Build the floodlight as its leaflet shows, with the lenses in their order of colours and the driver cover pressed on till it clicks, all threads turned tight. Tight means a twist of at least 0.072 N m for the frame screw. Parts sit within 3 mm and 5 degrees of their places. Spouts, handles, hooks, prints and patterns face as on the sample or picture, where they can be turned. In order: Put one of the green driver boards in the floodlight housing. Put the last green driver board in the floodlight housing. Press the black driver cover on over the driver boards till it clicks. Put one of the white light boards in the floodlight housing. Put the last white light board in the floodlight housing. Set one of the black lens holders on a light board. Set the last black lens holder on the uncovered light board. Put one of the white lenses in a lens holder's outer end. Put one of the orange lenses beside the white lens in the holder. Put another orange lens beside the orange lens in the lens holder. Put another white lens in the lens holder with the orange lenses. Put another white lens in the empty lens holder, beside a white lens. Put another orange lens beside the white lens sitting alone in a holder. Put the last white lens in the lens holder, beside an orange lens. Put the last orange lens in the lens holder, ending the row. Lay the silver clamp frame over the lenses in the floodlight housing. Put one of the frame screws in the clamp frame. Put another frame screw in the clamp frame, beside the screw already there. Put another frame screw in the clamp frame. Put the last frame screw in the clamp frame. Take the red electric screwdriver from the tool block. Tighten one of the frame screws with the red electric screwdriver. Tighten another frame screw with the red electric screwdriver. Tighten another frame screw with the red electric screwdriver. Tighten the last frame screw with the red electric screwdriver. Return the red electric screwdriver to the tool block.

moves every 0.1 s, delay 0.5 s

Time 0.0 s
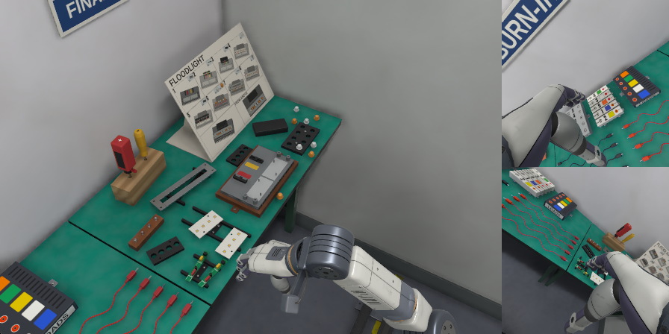C545 R509695362500600500414500551096t515488623i521606624m504606625r487607622l472604602e587705343 L385658316500600500586500449096t515512623i521394624m504394625r487393622l472396602e403646228

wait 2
R500501502
R500501504499500501500
R499502507498499502500e496507501
R498504510497499503500e494511501
R498505514497499504500e492513501
R497507517496499504500e491515501
R495509518496498505500e488517502
R493512520495497505500e486519502
R491514522495496506500e483520503
R488516523495496506500e480521504
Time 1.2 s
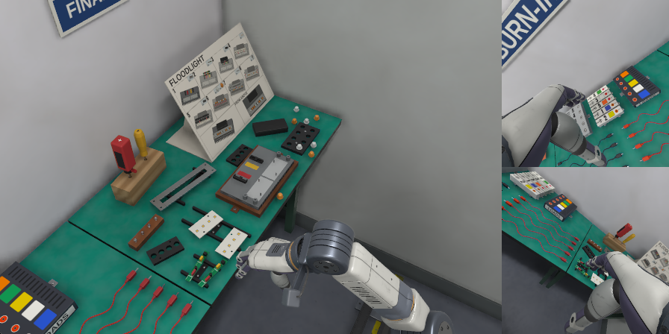C545 R509696365497600497413499550096t515488623i521606624m504606625r487607622l472604602e586709343 L385658316500600500586500449096t515512623i521394624m504394625r487393622l472396602e403646228

R483520524495495506500e476522505
R478522524495494506500e473521506
R473524522495492506500e469521507
R468525520495491506500e465520508
R462526518496490506500e462518509
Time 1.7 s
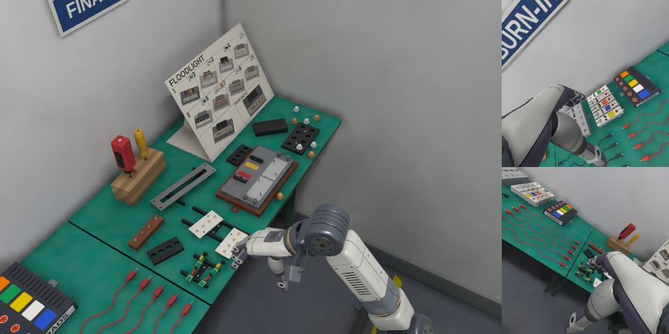C545 R506701373490599489412496547096t515488623i521606624m504606625r487607622l472604602e580716344 L385658316500600500586500449096t515512623i521394624m504394625r487393622l472396602e403646228

R456525516497489505500e459514510
R451524512498488504500e457511511
R447521509499487503500e454507511
R443519505501486503500e452504511
R441515502503485502500e452499511
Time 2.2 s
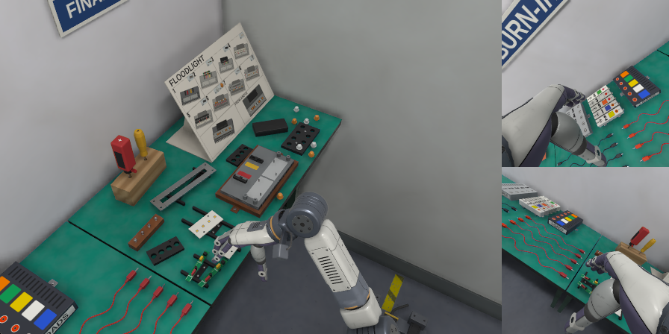C545 R492713384481595477407490535096t515488623i521606624m504606625r487607622l472604602e562728348 L385658316500600500586500449096t515512623i521394624m504394625r487393622l472396602e403646228

R440513498504485501500e452495511
R441509496505485500500
R443505494506485500500
R446501494508486499500
R450498493509487499500e461481507
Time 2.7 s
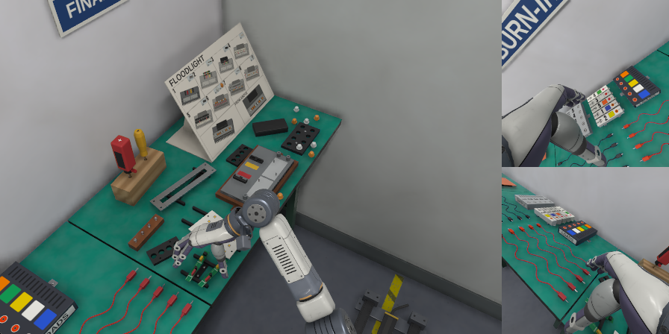C545 R469723389482594470402486516096t515488623i521606624m504606625r487607622l472604602e544730353 L385658316500600500586500449096t515512623i521394624m504394625r487393622l472396602e403646228

R455496493509487499500e465480506
R461494494509489498500e469479505
R465493494509490498500e471480504
R470492496509491498500e475480503
R475493497509492498500e479481502
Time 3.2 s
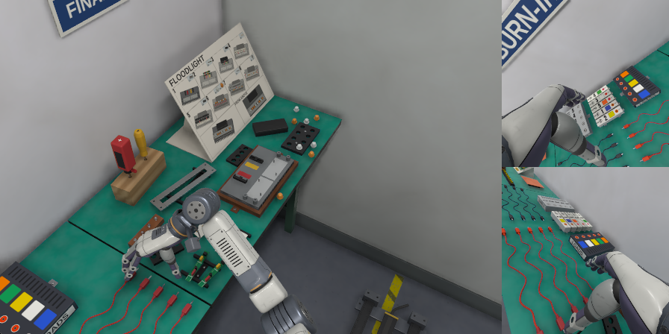C545 R438727387490597476402487486096t515488623i521606624m504606625r487607622l472604602e516723358 L385658316500600500586500449096t515512623i521394624m504394625r487393622l472396602e403646228

R480492498508494498500e483482502
R484493499507495499500e486486501
R488494499505496499500e489489501
R492496500504497499500
R495497500
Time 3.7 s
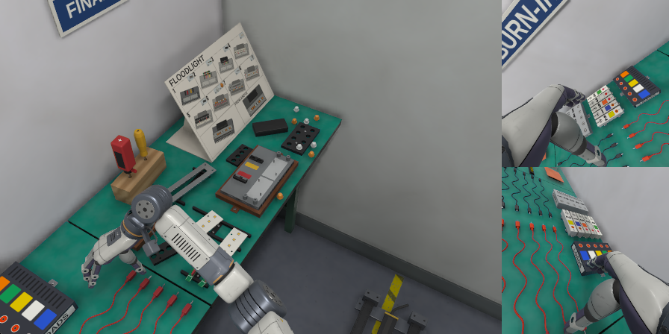C545 R422724384497599489406493468096t515488623i521606624m504606625r487607622l472604602e504715360 L385658316500600500586500449096t515512623i521394624m504394625r487393622l472396602e403646228

hold
hold
hold
B500499500
B500494499
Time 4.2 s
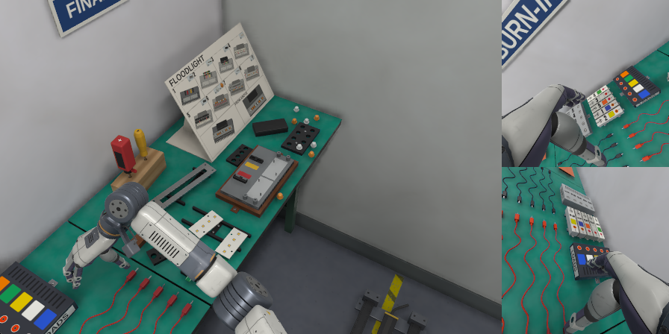C545 R414721384500600499409500459096t515488623i521606624m504606625r487607622l472604602e497708360 L385658316500600500586500449096t515512623i521394624m504394625r487393622l472396602e403646228

B500487498
B500480497
B500474496
B500467495
B500460495
B501455494
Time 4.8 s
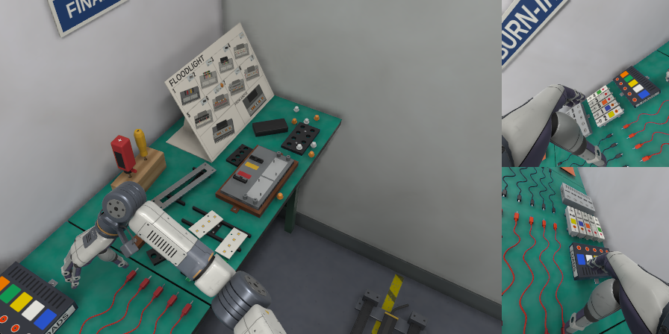C545 R414721384500600500409500459096t515488623i521606624m504606625r487607622l472604602e497707361 L385658316500600500586500449096t515512623i521394624m504394625r487393622l472396602e403646229

B501450493
B501444492
B501440491
B502436491
B503432490
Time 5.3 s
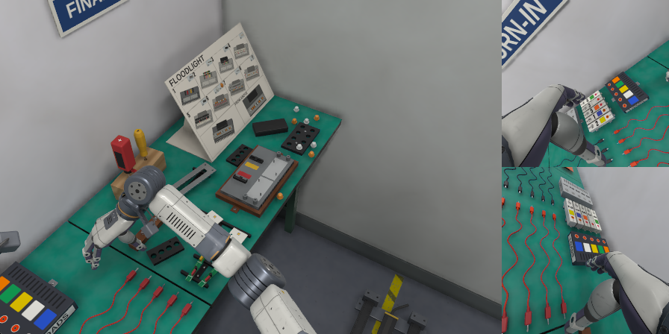C545 R423721398500600500408500460096t515488623i521606624m504606625r487607622l472604602e507707373 L394658330500600500585500448096t515512623i521394624m504394625r487393622l472396602e411646243

B503429490
B503426489
B504424489
B505424489
B506423489
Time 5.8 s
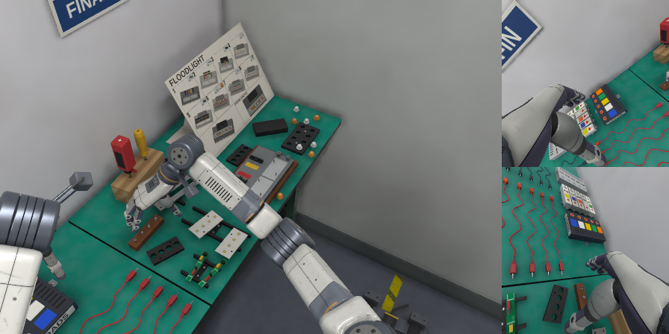C545 R443721426500600500407500463096t515488623i521606624m504606625r487607622l472604602e525707399 L412658359500600500584500445096t515512623i521394624m504394625r487393622l472396602e426646271

B507423489
B507424489
B507425490
B508426490
B508430490
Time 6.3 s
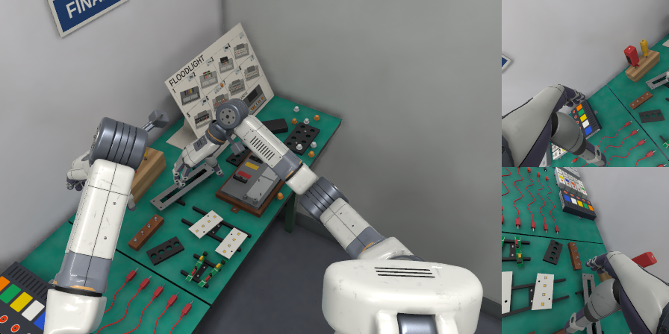C545 R469721463500600500406500467096t515488623i521606624m504606625r487607622l472604602e550707432 L435658397500600500582500442096t515512623i521394624m504394625r487393622l472396602e445646308

B508432490
B508436491
B508440491
B508445492
B508449493
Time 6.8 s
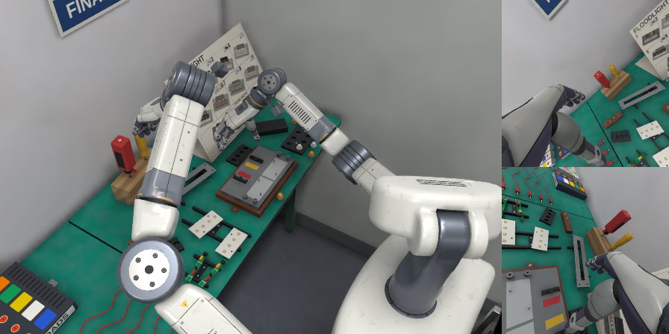C545 R495721500500600500405500470096t515488623i521606624m504606625r487607622l472604602e575707466 L459658435500600500579500439096t515512623i521394624m504394625r487393622l472396602e465646346

B507455494
B506461494
B505468495
B504475496
B503481497
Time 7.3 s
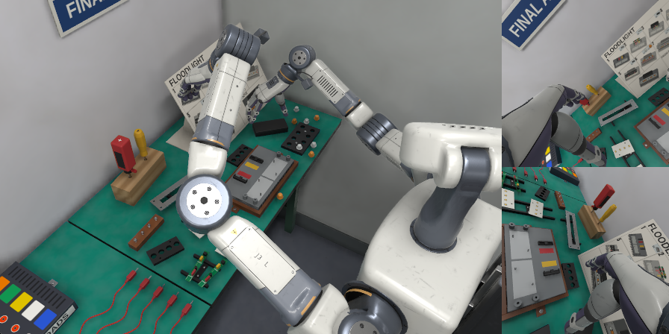C545 R517721530500600500404500473096t515488623i521606624m504606625r487607622l472604602e596707494 L479658467500600500577500437096t515512623i521394624m504394625r487393622l472396602e483646378

B502487498
hold
hold
hold
hold
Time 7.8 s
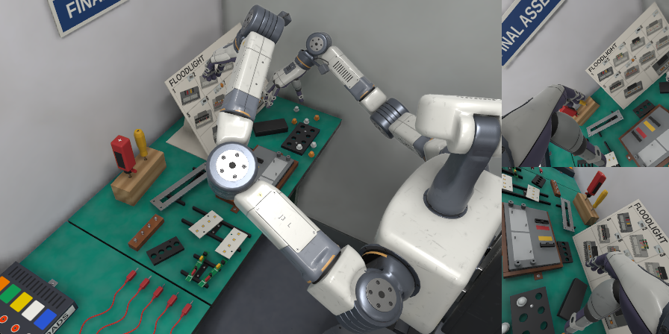C545 R530721549500600500403500475096t515488623i521606624m504606625r487607622l472604602e608707510 L491658486500600500576500435096t515512623i521394624m504394625r487393622l472396602e493646397

hold
hold
hold
Ri501500500r500495501
Rm501500500r500472499l501485506
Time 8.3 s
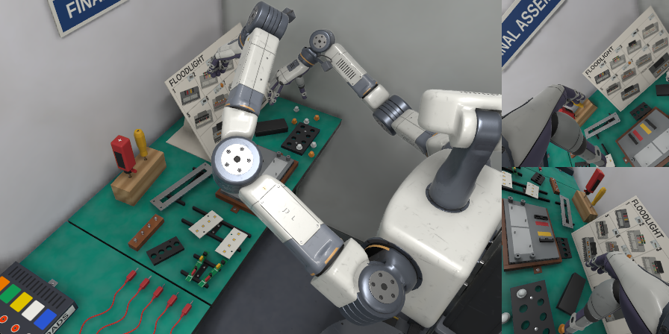C545 R532721551500600500403500476096t515488623i521606624m504606625r487607622l472604602e610707513 L492658489500600500576500435096t515512623i521394624m504394625r487393622l472396602e494646400

Ri502500500m502500500r501440477l505454502
Rr502441452l507436478
Rr504465447l506452454
Rr502491466l504479458
Rl501499476
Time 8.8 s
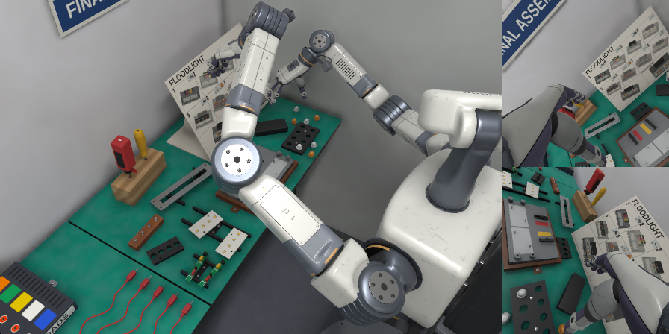C545 R532721551500600500403500476096t515488623i521606624m504606625r487606622l472604602e610707513 L492658489500600500576500435096t515512623i521394624m504394625r487393622l472396602e494646400

hold
Rr500500499
Rl501500499 Li499500500m500513500r500505501
Li497500500m500539491r500528499l501515506
Li495500500m501557468r501560478l505546502
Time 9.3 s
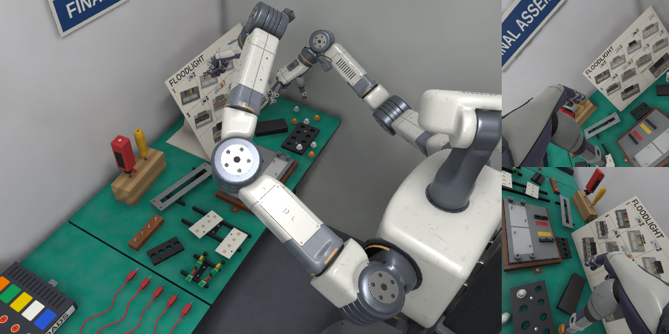C545 R532721551500600500403500476096t515488623i523606624m506606625r490540569l478538567e610707513 L492658489500600500576500435096t515512623i521394624m504394625r487393622l472396602e494646400

Li495500500m502547453r502560452l507564478
Lm502524459r503536447l506548454
Lr502509465l503521458
Ll500500478
Ll501500495
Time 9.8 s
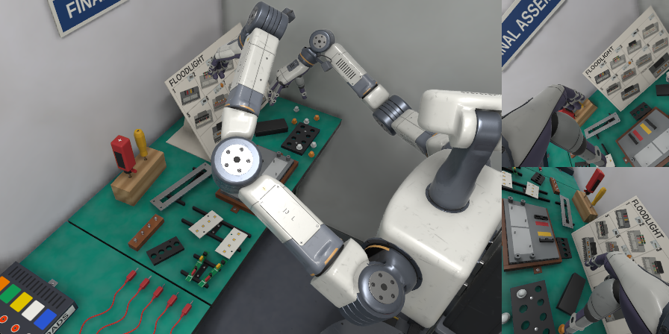C545 R532721551500600500403500476096t515488623i523606624m506606625r490540567l479539560e610707513 L492658489500600500576500435084t515512623i518394624m504432616r486424620l473413609e494646400

Rt500506501i501490501m500493500 L499501497t500494502i500512502r500500499l501499496
Rt500512501i501485501m500488500 L495507487500499500500t500488502i500517502l501500497
Rt500512501i500486501m500488500 L490515475500498501500t500489501i500516501
Rt500513500i500496500m500488500 L486523463501496501500t500489500i500511500
Rt500505500i500496500m500495500 L483528455501496501500t500491499i500511500
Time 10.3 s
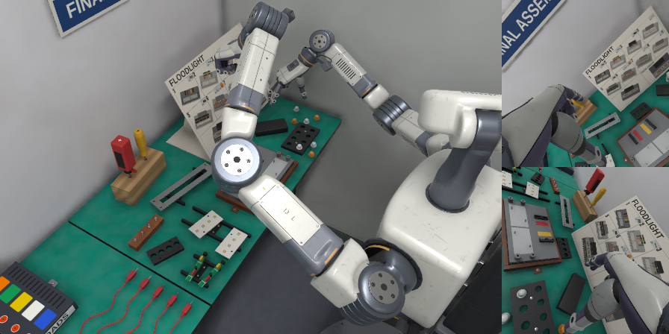C545 R532721551500600500403500476096t515488623i523606624m506606625r490540566l479539560e610707513 L492658489500600500576500435072t515512623i515395624m506456575r490460567l478461562e494646400

Rt500505500m500495500 L483531452501496501500t500490500i500512500
Rt500505500i500498500r500500499l500500499 L483532452500496501500t500489500i500511500e474520455
Rt500515500i499495500m500494499r500500497l500500498 L484533454500495501500t500488500i500512500
Rt500505500i500497500m500498500r500500499l500500499 L483533455500495501500t500490500i500513500
Rt500497500i500499500r500500501 L484535455500496501500t500491500i500511500
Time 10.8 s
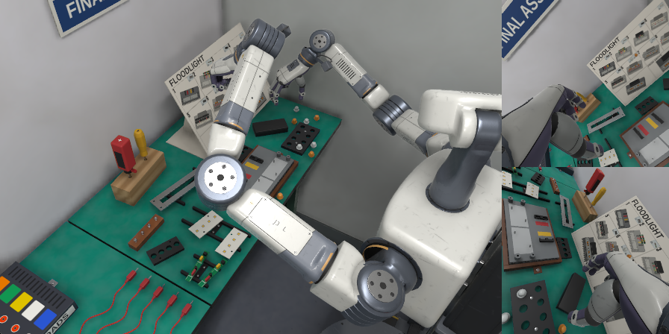C545 R532721551500600500403500476071t515504624i524591626m506590625r490540566l479539560e610707513 L488666476498600501579502438046t515497625i515416626m506456575r490460566l479461560e484653388

Ri500502500l500500501 L484535456500496501500t500490500
Ri500502500 L484537457500496501500t500490500
L484538458500495501500t500495500i500502500e495520451
L485539459500495501500t501490497i502512496m500500498r500500499l500500499
L486540460501496501500t500495500i500500499m500500499r500499500l500499500
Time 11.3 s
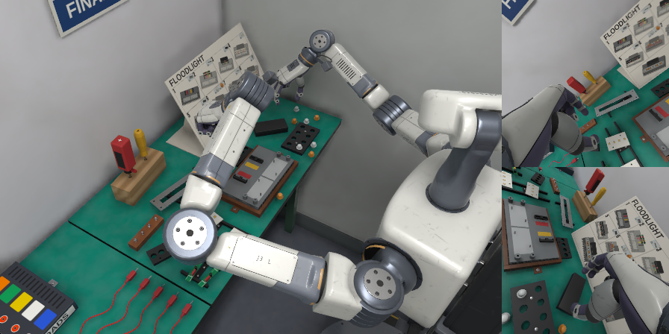C545 R532721551500600500403500476057t515513624i523585626m506586625r490540565l479539559e610707513 L480681455496600502583505444023t515482625i515433626m506456575r490460566l479461560e474662369

L486543461501496501500t500491498i501508498m500500499r500500499l500500499
L487545462500495501500t501485495i502512495m500500497r500500497l500500497
L487546465500495501500t499501500i499497501m500500501r500500501l500501500
L488547468501496502500t499506502i498490503r500500501l500500501
L490550471501496502500i498489503m500500502e513514465
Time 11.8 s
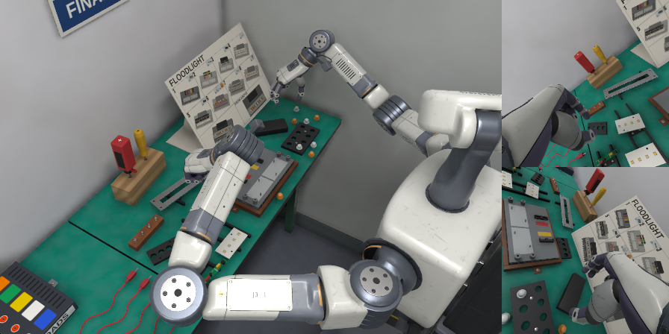C545 R532721551500600500403500476065t515507624i523587626m506587625r490540566l478539560e610707513 L473699433494600503587507451005t516470623i516444624m506456574r490460566l479461559e471673345

L491552474501496501500e512511471
L493554479501495501500
L494554484500495501500
L497545491500496501500
L498534495500498501500
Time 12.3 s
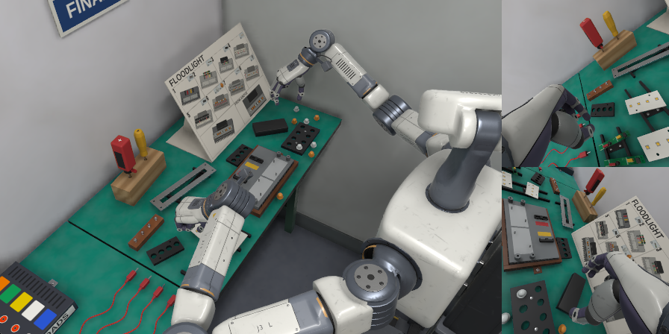C545 R532721551500600500403500476065t515507624i523587626m506587625r490540566l478539560e610707513 L466722416491600504590510457004t515467624i516440625m506456574r490460566l478461559e475684323

L500519498
hold
hold
hold
hold
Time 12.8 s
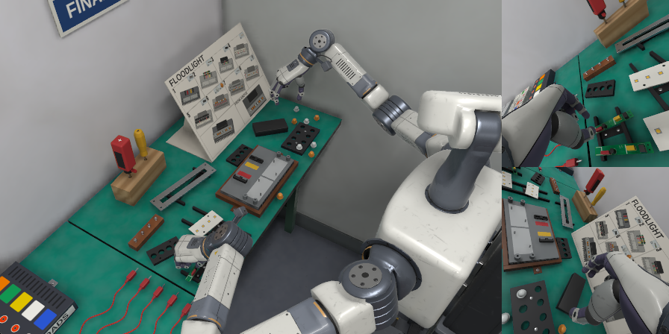C545 R532721551500600500403500476065t515507624i523587626m506587625r490540566l478539560e610708513 L463747407489599504593511464007t515469624i515438625m506456574r490460566l478461559e479691314

L500501500
L500506501501499500500
L500513501
L500515500
L501514500
L500508500
hold
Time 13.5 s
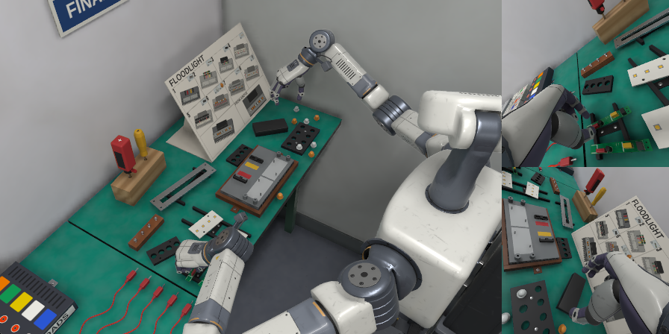C545 R532721551500600500403500476065t515507624i523587626m506587625r490540566l478539560e610708513 L463750407489599504593512464007t515469624i515438625m506456574r490460566l478461559e480693314

hold
Lt500495500i500504500
hold
Lt500495500
Lt500495500i500504500
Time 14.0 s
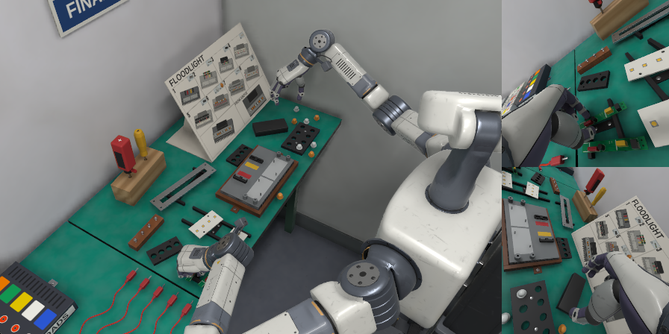C545 R532721551500600500403500476065t515507624i523587626m506587625r490540566l478539560e610708513 L463756407489599505593512465007t515469624i515438625m506456574r490460566l478461559e480695315

Lt500496500i500504500
Lt500495500i500504500
Lt500499500i500502500
Lt501495498i501505498m500500499r500500499l501500499
Lt501491497i502509497m500500497r500500497l501500497
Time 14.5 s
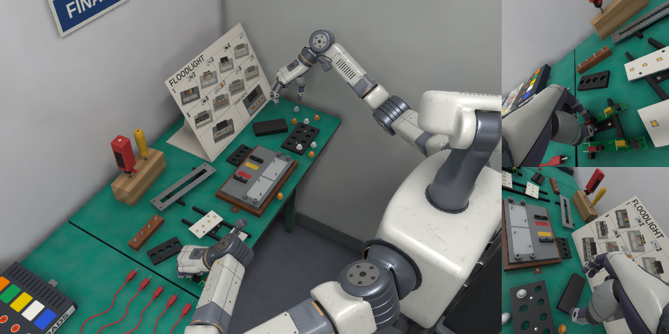C545 R532721551500600500403500476065t515507624i523587626m506587625r490540566l478539560e610708513 L463756407489599505593512465000t515464624i516442625m506456574r490460566l478461559e480695315

hold
Lm500500497r500500497
Lm500500497r500500497l501500498
Lm500500497l501499498
Lm500500497r500500497l501499498
Lm500500497r500500497l500500498
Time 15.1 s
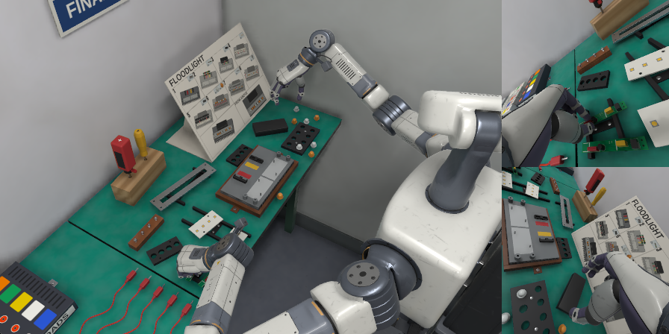C545 R532721551500600500403500476065t515507624i523587626m506587625r490540566l478539560e610708513 L463756407489599505593512465000t515461624i516445625m506456573r490460565l479461558e480695315

hold
L500497500m500500497r500499497l500500498
L500493500
L503489506
L507486516m500499498r499499499l500499499e493498517
L513485531e488502533
